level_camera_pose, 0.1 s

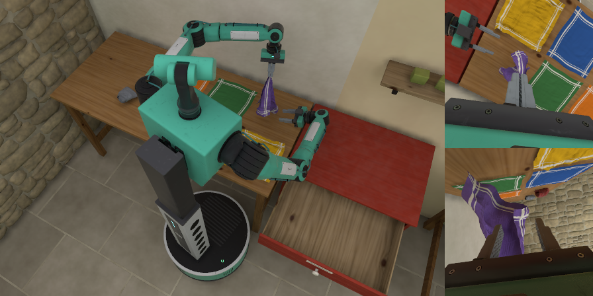R 279 1424 1067, -88 33 36, -38 0 -93, 53. L 194 1180 1140, -4 96 -26, -99 0 14, 2. Base. Camera 2385, -3 85 52, 100 4 0
R570856517412533536462500407053 L549795535496596474401500514002 B500500500

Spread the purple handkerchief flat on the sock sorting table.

R567856518410532531467500406053 L549795535496597474401500514000
